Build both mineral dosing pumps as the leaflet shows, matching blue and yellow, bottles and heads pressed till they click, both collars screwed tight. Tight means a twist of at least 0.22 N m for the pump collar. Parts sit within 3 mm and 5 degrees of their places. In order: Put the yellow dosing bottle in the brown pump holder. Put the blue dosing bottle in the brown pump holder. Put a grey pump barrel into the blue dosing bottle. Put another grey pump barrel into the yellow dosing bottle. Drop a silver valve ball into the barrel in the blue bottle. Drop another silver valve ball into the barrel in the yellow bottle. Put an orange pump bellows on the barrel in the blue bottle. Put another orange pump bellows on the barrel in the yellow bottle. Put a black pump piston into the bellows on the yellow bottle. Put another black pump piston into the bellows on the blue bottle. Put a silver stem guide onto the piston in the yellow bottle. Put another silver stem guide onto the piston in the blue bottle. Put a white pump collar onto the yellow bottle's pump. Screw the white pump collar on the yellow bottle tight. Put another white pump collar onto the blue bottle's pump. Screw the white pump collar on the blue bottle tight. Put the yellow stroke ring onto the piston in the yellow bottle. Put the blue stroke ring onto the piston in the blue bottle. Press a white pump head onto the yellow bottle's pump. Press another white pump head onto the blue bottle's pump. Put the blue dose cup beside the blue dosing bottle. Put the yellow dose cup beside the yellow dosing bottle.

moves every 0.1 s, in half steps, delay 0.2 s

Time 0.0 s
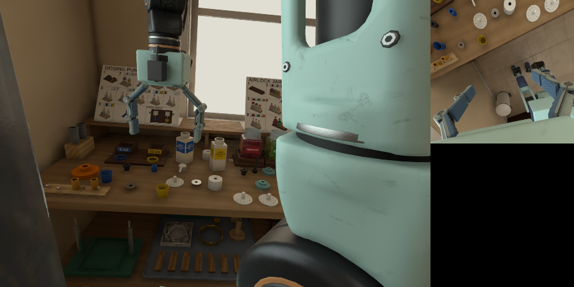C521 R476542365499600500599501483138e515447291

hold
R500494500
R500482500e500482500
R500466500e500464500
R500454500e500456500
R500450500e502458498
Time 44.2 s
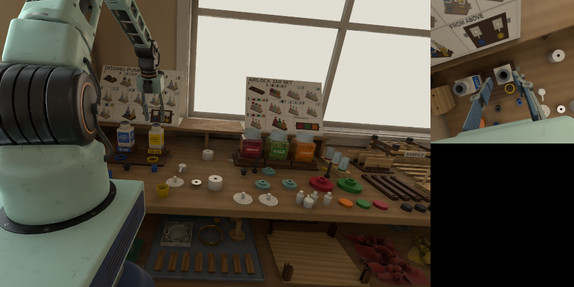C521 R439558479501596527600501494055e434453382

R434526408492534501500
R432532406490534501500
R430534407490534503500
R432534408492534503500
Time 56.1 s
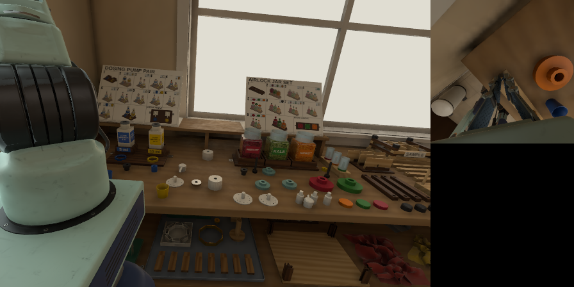C521 R371600402500600500536500593010e403456368

R500470500500502500500
R505446505500508500500
R514422516500516500500
R532418538500522500500
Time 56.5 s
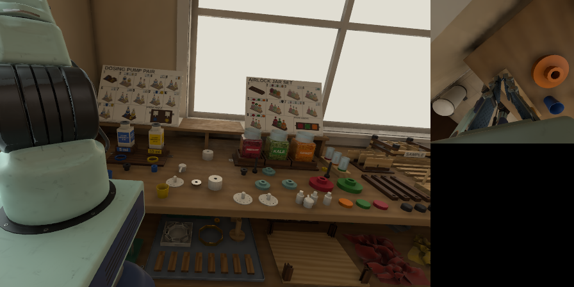C521 R372596402500600500537500593010e404454367

R553436563498526500500
R567454578498528500500
R574462587500528498500
R575466585500526498500
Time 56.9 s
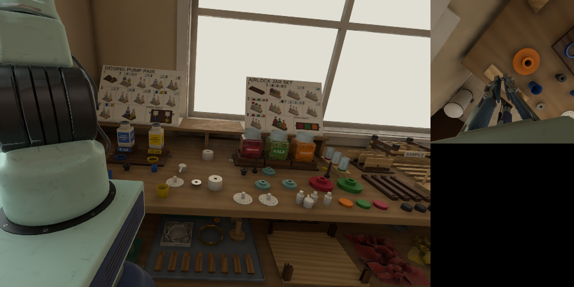C521 R380580412500600500553500585010e413446363

R573468583500526500500
R573468585500526500500
R573466585502526498500
R575466585502526498500
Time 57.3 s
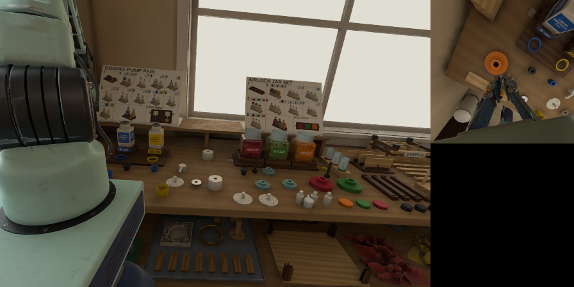C521 R396572431500600499569501572010e421446368

R575466585500526500500
R575468585500526500500
R573468585502526498500
R575470585502528498500
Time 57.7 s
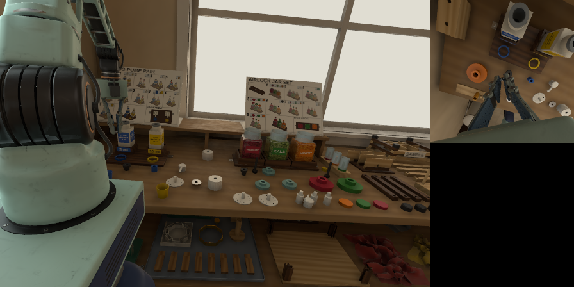C521 R413564450500600499582501557010e426450375

R576478587502528500500
R574488587502524500500
R573496583502522500500
R559504567502516500500
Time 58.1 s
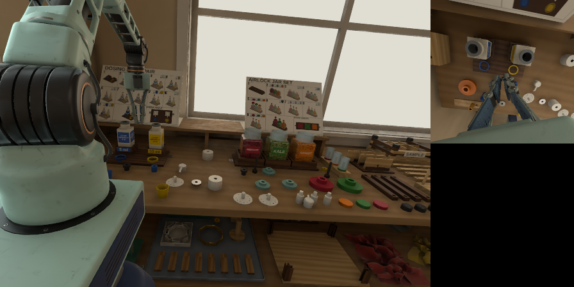C521 R429558470500600499592500539010e432458386

R541510547
R521508527
hold
hold
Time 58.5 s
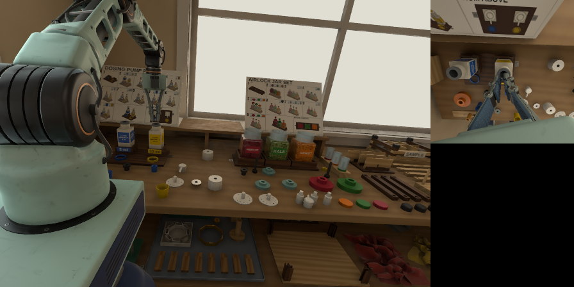C521 R440559483500600499595501531010e438471397

hold
hold
R500504500
R500506502
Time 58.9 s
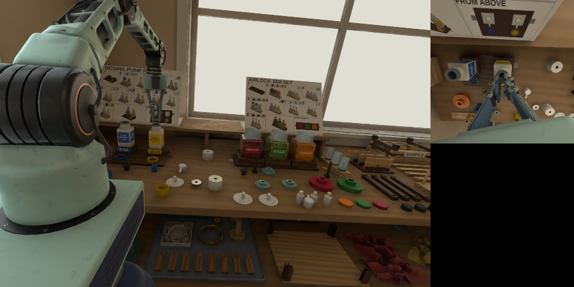C521 R441559483500600500595500531010e438472398

R500510502
R500514502
R500512500
R500508500
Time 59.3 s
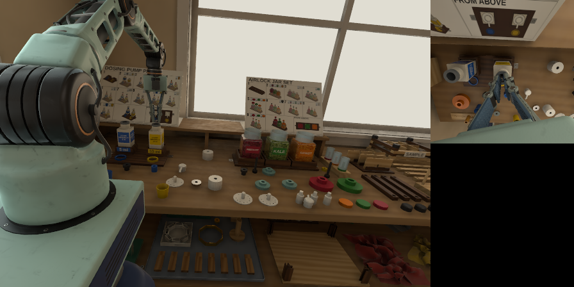C521 R441561484500600500595500531010e438473398

hold
hold
hold
R500500500500500500530
hold
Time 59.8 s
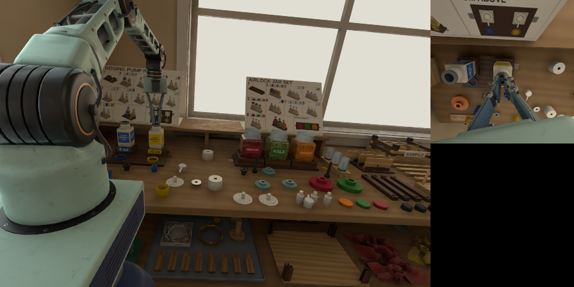C521 R441563484500600500595500531010e438473398

hold
hold
hold
hold
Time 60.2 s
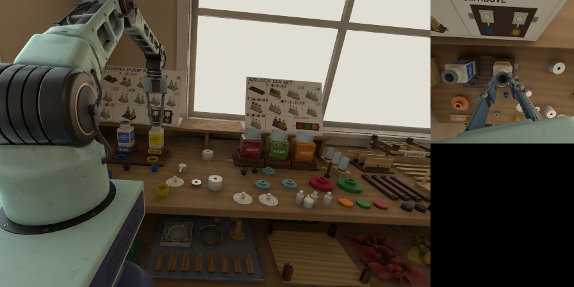C521 R441563484500600500595500531036e438473398

R498490498
R496470496500502500500
R485462474500506500500e481464476
R463472437500508500500
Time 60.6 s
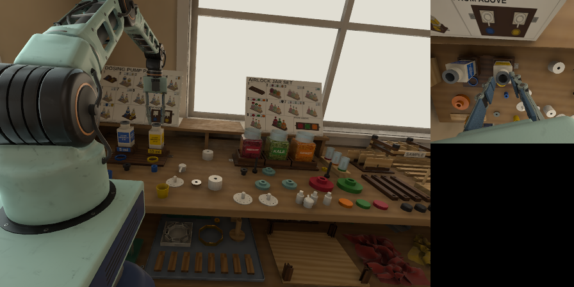C521 R440561483500600500595500531040e438473398

R446492407500510500500
R442510397500510498500
R442526397498510498500
R440534396498510500500
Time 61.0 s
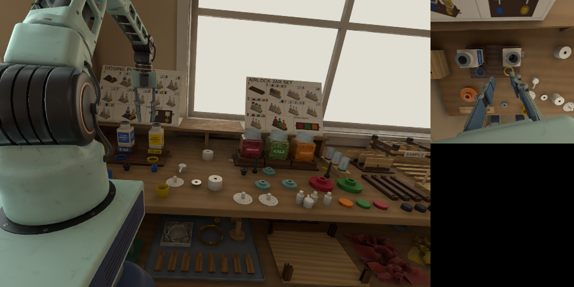C521 R432557468500600501597500524040e433460388

R440538396498510500500
R442538397498510500500
R440538396498510502500
R440536396498510502500
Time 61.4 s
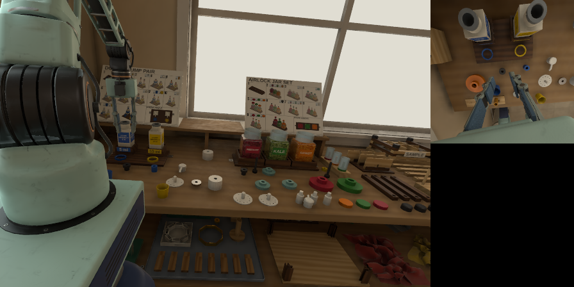C521 R419565445500600501599499517040e426448373

R441536399498510500500
R441538399498510500500
R443538401498510500500
R445538405498510500500
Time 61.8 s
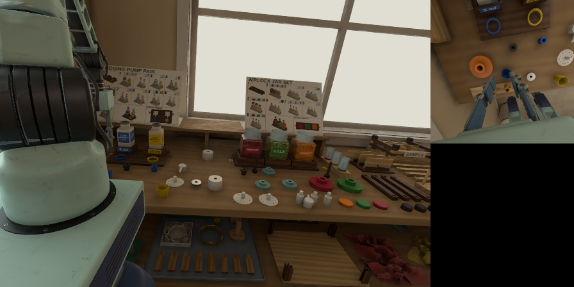C521 R406573422500600500600500509040e422442362

R455538422500508500500
R471538452500506502500
R488528479
hold
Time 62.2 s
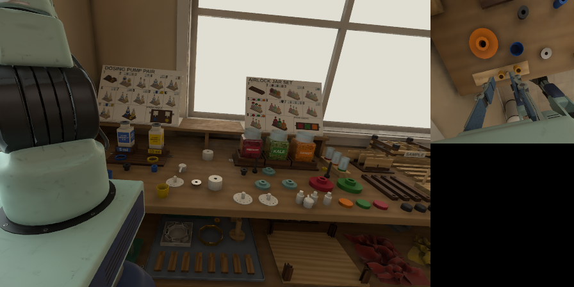C521 R395582403501600501600499502040e416441355

hold
hold
hold
R500510500
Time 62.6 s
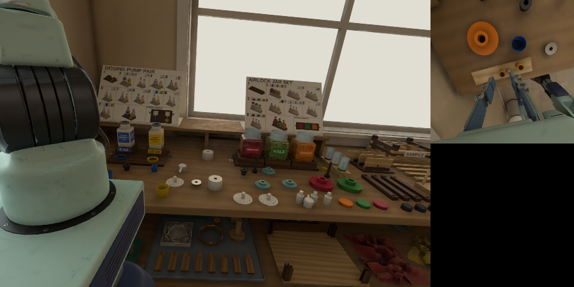C521 R395584402500600500600500501040e414442356

R500522500
R500532502
R500538502
R500534500
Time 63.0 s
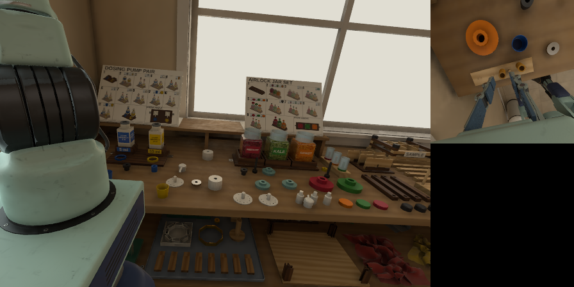C521 R395588402500600500600500501040e413443358

R500524500500500500500
R500512500
hold
hold
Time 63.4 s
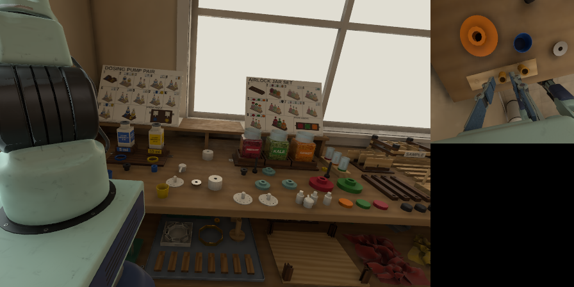C521 R395594402500600500600500501040e411447363

R500500500500500500460
hold
hold
hold
hold
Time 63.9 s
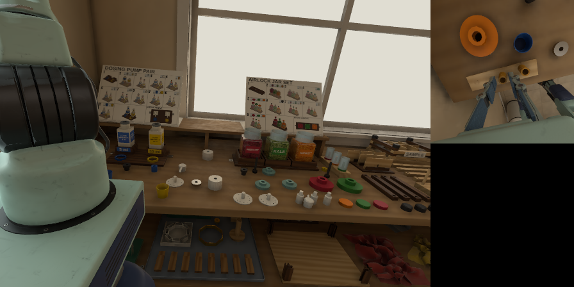C521 R394594402500600500600500501029e410448363

hold
R500496500
R500480500
R502460502
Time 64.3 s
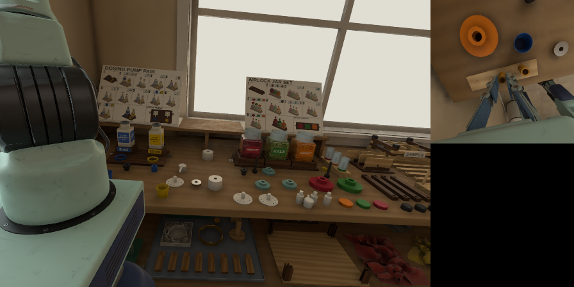C521 R394594402500600500600500501021e410448363

R502432514
R504412533e527468457
R511420564
R513438592
